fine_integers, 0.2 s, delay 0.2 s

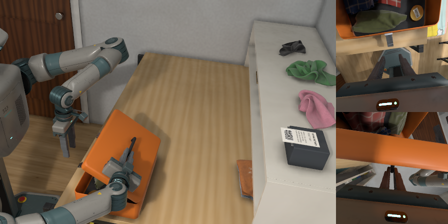R 605 -102 210, -2 98 -19, -83 9 55, 12. L 345 -29 131, 0 0 -100, -10 -99 0, 50. Base. Camera 774 -1033 1068, -3 82 -57, 99 8 6
60513,-10180,21017,-9793,18048,15060,1196,34488,-2929,13105,-31350,1649,33,5036,0,0,0

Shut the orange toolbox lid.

57460,-10034,18287,-11497,16316,12612,805,34525,-2933,13121,-31348,1648,29,5036,9,-11,-1
